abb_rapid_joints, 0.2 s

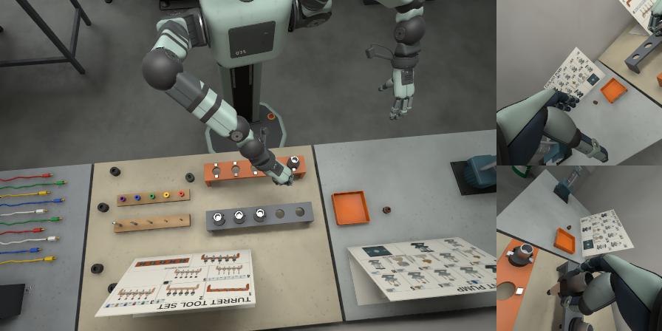R joints 124 12 40 97 14 -5 -48, 537 -3 198, 0 0 -100, 66 76 0, 38, tips 12 13 104, 21 65 105, 5 63 105, -8 35 47. L joints 156 -14 -59 124 -56 -11 -15, 429 345 355, 0 0 -100, -100 0 0, 81, tips 13 10 103, 18 -89 104, 3 -89 105, -11 -90 102. Torso joints 759. Base. Camera 785 -162 1087, -33 7 -94, 23 97 0
T_ROB_R: MoveAbsJ [124.0,12.2,39.9,97.4,14.1,-5.0,-48.3], vmax, fine, tool0;
T_ROB_R: g_MoveTo 38.5;
T_ROB_R: Set_thumb [12.0,12.8,104.4];
T_ROB_R: Set_index [21.1,64.5,105.3];
T_ROB_R: Set_middle [5.3,63.3,105.3];
T_ROB_R: Set_ring [-8.4,35.5,46.9];
T_ROB_L: MoveAbsJ [155.9,-14.4,-59.2,124.0,-56.1,-11.2,-15.2], vmax, fine, tool0;
T_ROB_L: g_MoveTo 80.6;
T_ROB_L: Set_thumb [12.6,10.3,103.3];
T_ROB_L: Set_index [17.7,-89.0,104.3];
T_ROB_L: Set_middle [3.4,-89.5,105.3];
T_ROB_L: Set_ring [-10.5,-90.1,102.1];
Set_torso [759.0];
Set_base [0.0,0.0,0.0];

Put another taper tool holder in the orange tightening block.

T_ROB_R: MoveAbsJ [127.2,11.1,42.4,111.7,20.3,8.7,-34.8], vmax, fine, tool0;
T_ROB_R: g_MoveTo 23.9;
T_ROB_R: Set_thumb [14.4,39.6,97.6];
T_ROB_R: Set_index [19.1,50.2,102.4];
T_ROB_R: Set_middle [4.9,49.7,101.3];
T_ROB_R: Set_ring [-8.3,35.5,46.8];
T_ROB_L: MoveAbsJ [155.7,-14.4,-59.0,123.8,-56.1,-11.0,-15.0], vmax, fine, tool0;
Set_base [0.0,-0.2,0.0];
